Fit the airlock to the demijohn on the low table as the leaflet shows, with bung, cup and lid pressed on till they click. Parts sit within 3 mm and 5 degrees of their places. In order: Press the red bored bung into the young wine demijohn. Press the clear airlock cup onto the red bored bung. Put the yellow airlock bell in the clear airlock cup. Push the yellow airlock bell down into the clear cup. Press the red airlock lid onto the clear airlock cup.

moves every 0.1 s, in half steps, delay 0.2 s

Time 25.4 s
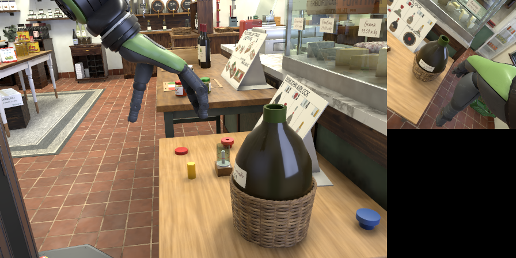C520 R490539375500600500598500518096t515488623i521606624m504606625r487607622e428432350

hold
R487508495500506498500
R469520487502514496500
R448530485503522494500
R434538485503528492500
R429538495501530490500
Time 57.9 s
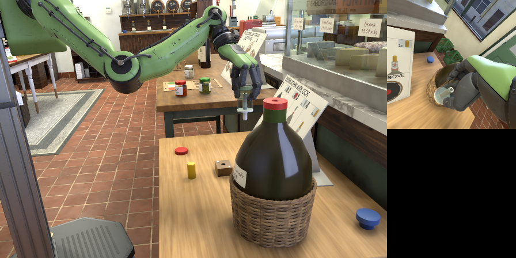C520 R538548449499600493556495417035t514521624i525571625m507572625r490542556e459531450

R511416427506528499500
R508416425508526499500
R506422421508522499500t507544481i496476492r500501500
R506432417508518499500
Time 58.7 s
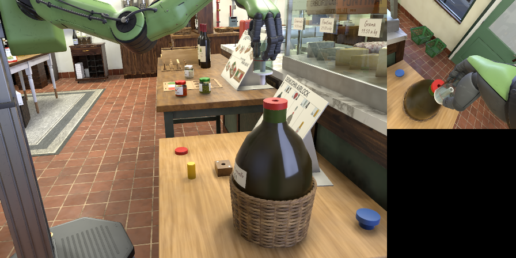C520 R542521416499600503530503404035t515521624i525571625m507571625r490543556e468506442

R501506472
R501502492
hold
hold
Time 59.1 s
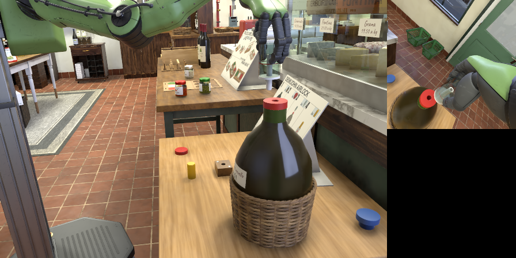C520 R542522408500600500530500404035t515521624i525571625m507571625r490543556e467504440

R511508505498492502500
R521518508498482504500
R523522512498482504500
R519520508498486502500
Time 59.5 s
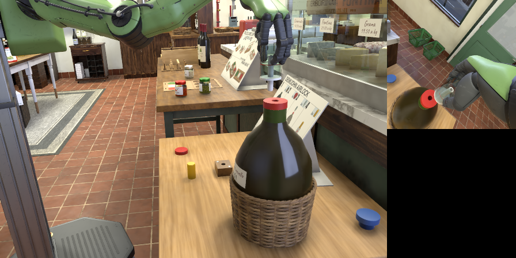C520 R544523409499600500535500406035t515521624i525571625m507571625r490543556e468505441

R511520505
R502520502500502500500
R500520502
R500516500500504500500t507545481i496475492
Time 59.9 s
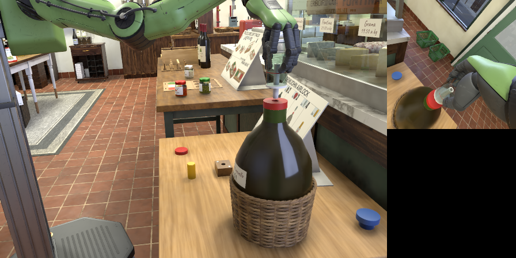C520 R546528410497600499540500408035t515521624i525571625m507571625r490543556e468506442

R500508500
hold
hold
hold
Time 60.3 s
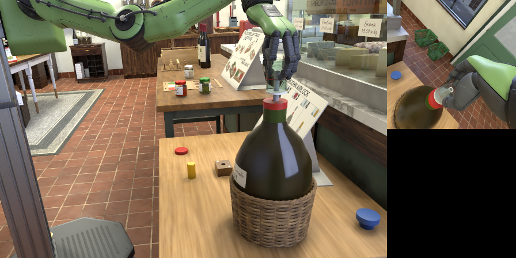C520 R546530410497600499539500408035t515521624i525571625m507571625r490543556e468507443

R500508502500502500500
R500518502
R500524500500504500500
R500524500500504500500
R500522500
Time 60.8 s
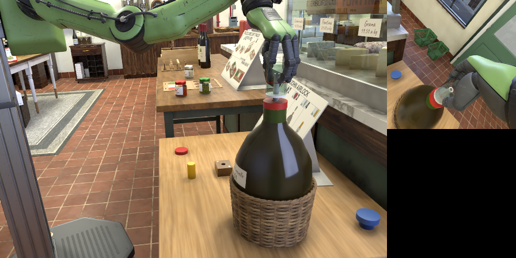C520 R547533410497600499537500407035t515521624i525571625m507571625r490543556e468508443

R502520500
R504526500
R504530500500502502500
R504530500
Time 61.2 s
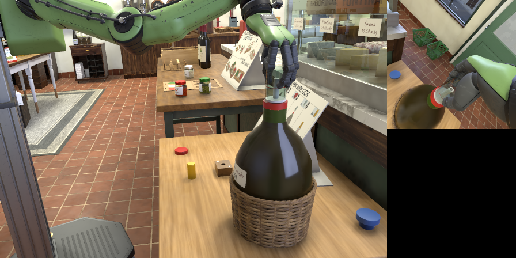C520 R546535410498600499536499407035t515521624i525571625m507571625r490543556e468508443

R506528499t505544480i496476492
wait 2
R504520500
R502512500
R502506500
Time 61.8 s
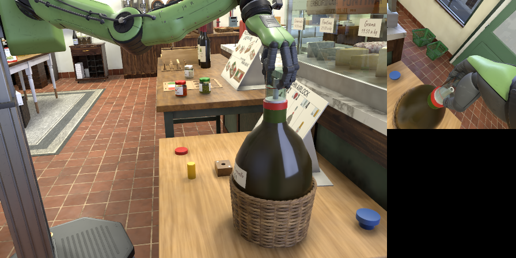C520 R546535410499600499535499406035t514521624i526570625m507571625r490543556e468508443

R500500500
R500496500500498502500
R500494500
hold
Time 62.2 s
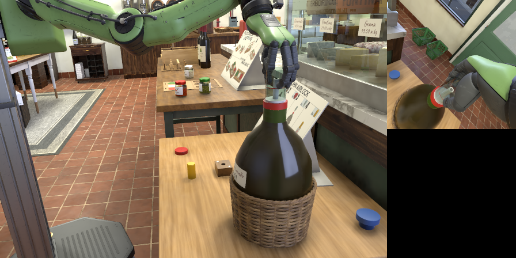C520 R546535409497600499536500407035t514521624i526570625m507571625r490543556e468508443

hold
R500498502t502524494i497488497m499488496
R500500502t500501500i500500501m500499500
Rt500499500i500501500m500501500
Rt500498500i501503500m500503500
Rt500497499i500503499m500503499
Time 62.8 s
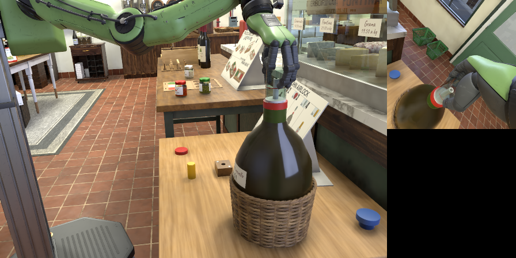C520 R546535409498600499536500407040t514518624i526572626m507573625r490543556e468508443

Rt500493500i500508500m500507500r500499502
Rt501494500i499507500m500508500r500499505
Rt501497500i498505500m500505500r500499505
R498496500t501500500m500501500r500499506
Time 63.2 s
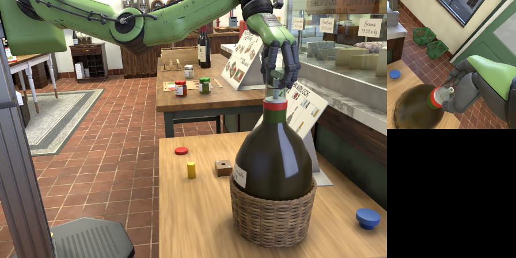C520 R546535410497600499536500407051t514513624i526579625m507579625r490542558e468508443

R500474500500496500500r500499505
R500448504500492500500t500506500i499496500m500496500r500499505
R496434524500488500500i500495500m500495500
R491436549500486500500i500495500
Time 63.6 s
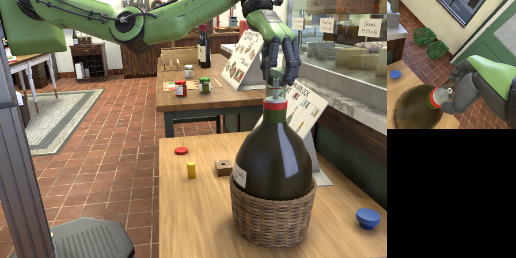C520 R547530410498600499539500408051t515513624i524580625m507580625r490541565e468506443

R484458580496488500500t500503500i500498500m500498500
R476488599494492499500t501508499i499497499m500496499r500500498
R468524602490492499500t500501500i500499500m500498500r500500499
R463550592490490499500t501512498i499493499m499493498r500500499
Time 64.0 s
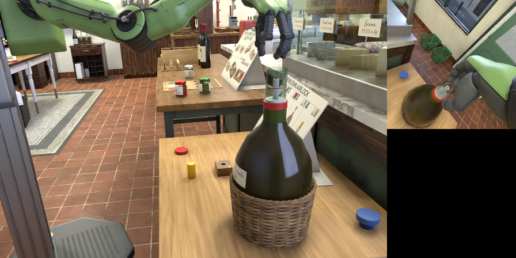C520 R544521424499600496546497411041t515520624i524575625m507576625r490541566e468510445

R462574578488488497500t499497501i500500501m500500501r500500501
R463586568490488497500
R462594558492486499500
R461594550494484499500m500501500
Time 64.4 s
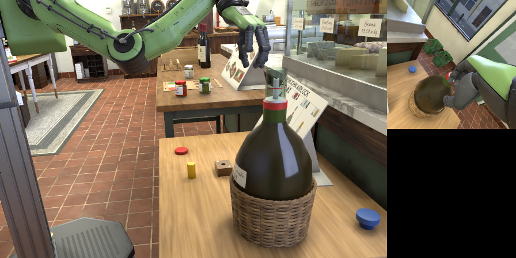C520 R536534441502599487553488416036t515522624i523573625m506573625r490540566e461524445

R458596546496482498500t500499500
R456594545498482500500
R452594543500482502500
R450594541502482502500
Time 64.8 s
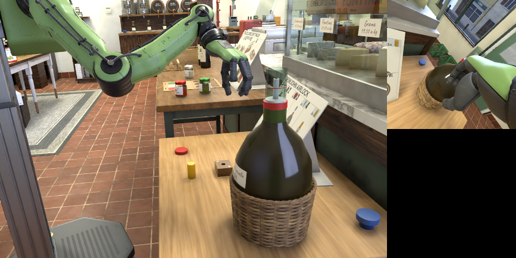C520 R528554450504599484563485424040t515519624i523574626m506574625r490541566e450536442

R446592540504480504500
R442590540506480503500
R440586540509480505500
R440586540511478505500
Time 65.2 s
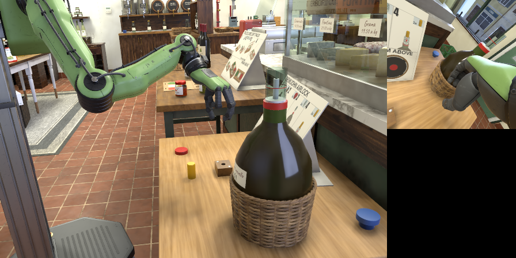C520 R516573458505599487573487433040t515519624i523574626m506574625r490541566e436545439

R440586540511476505500
R438586538511476507500
R444584538511476507500
R455580533511474505500
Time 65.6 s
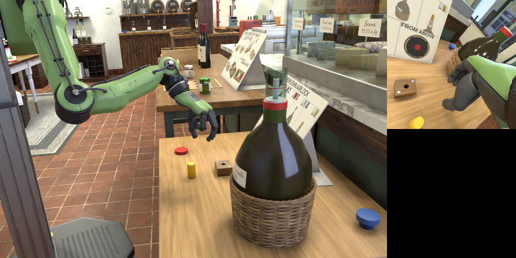C520 R504590467502600494584495445040t515519624i523574626m506574625r490541566e422550437

R470570523506476503500
R483558514504480502500
R495534507502488502500
hold
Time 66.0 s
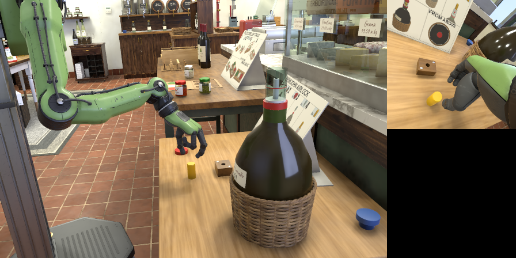C520 R497605472500600500592500460040t515519624i523574626m506574625r490541566e413554438

R500500502
hold
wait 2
R501508506500494500500
R503516512500488500500
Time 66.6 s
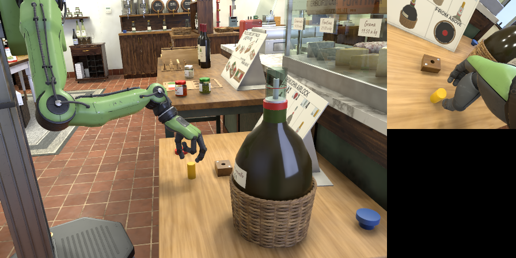C520 R497607472500600500592500462040t515519624i523574626m506574625r490541566e412554439

R503520512500488500500
R501520506500490500500
R500520502500492500500
R500518500500494500500
